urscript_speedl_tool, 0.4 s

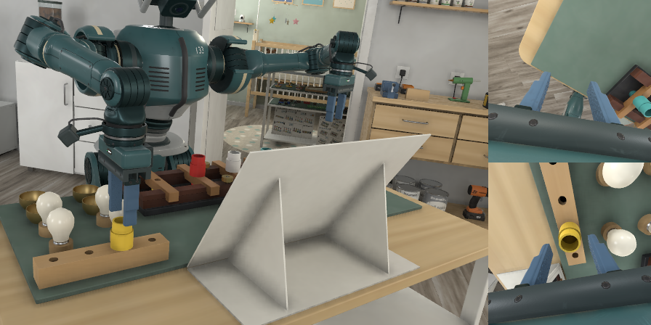R -172 333 728, 0 100 0, -58 0 82, 54. L 289 254 1345, 0 100 -1, -57 -1 -82, 56. Base. Camera 444, 3 30 95, 100 -10 0

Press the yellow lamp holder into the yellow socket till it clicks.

speedl(in_tool([0.000, 0.000, 0.097, 0.00, 0.00, 0.00]), a=5) # right
rq_move(130) # right
speedl(in_tool([0.000, 0.000, 0.000, 0.00, 0.00, 0.00]), a=5) # left
rq_move(126) # left
set_base([0.000, 0.000, 0.000])
